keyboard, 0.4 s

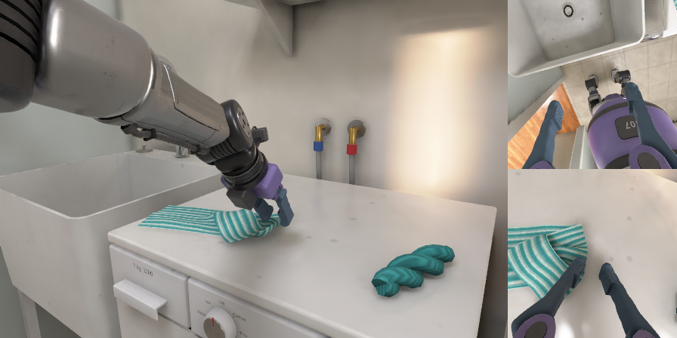R 32 223 570, 38 76 52, 81 1 -59, 25. L -563 21 743, 0 100 0, 81 0 -59, 100. Camera 273, -1 24 97, 100 2 0

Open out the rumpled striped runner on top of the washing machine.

R> a50 r30 w25 k4 j3
